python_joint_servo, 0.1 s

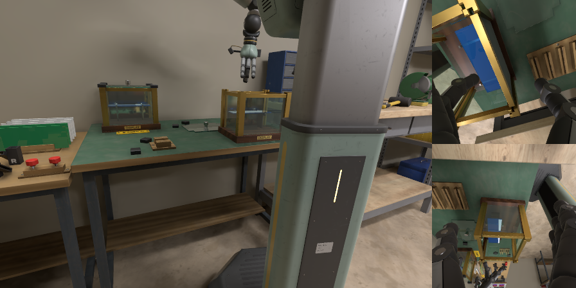R joints 119 60 -120 124 -66 22 -47, 415 -224 1074, -10 29 -95, -93 -38 -1, 126, tips 0 -75 145, 23 74 147, 0 74 147, -23 74 147. L joints 111 18 -115 116 -68 11 -7, 435 69 1031, 0 5 -100, 98 -21 -1, 78, tips 0 53 145, 23 -100 131, 0 -42 147, -23 -103 129. Torso joints 825. Base. Camera -588 359 1027, 95 -15 -29, -14 -99 3
right.servo_j([2.079, 1.042, -2.092, 2.171, -1.148, 0.385, -0.822])
right.gripper.move(0.126)
right.move_thumb(0.000, -0.075, 0.145)
right.move_index(0.023, 0.074, 0.147)
right.move_middle(0.000, 0.074, 0.147)
right.move_ring(-0.023, 0.074, 0.147)
left.servo_j([1.942, 0.312, -2.000, 2.023, -1.194, 0.191, -0.114])
left.gripper.move(0.078)
left.move_thumb(0.000, 0.053, 0.145)
left.move_index(0.023, -0.100, 0.131)
left.move_middle(0.000, -0.042, 0.147)
left.move_ring(-0.023, -0.103, 0.129)
torso.move(0.825)
base.move(0.000, 0.000, 0.000)

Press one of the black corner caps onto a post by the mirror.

right.servo_j([2.079, 1.041, -2.092, 2.170, -1.148, 0.385, -0.821])
left.servo_j([1.936, 0.400, -2.019, 2.000, -1.211, 0.180, 0.072])
left.gripper.move(0.060)
left.move_thumb(0.000, 0.044, 0.145)
left.move_index(0.023, -0.102, 0.129)
left.move_middle(0.000, -0.034, 0.147)
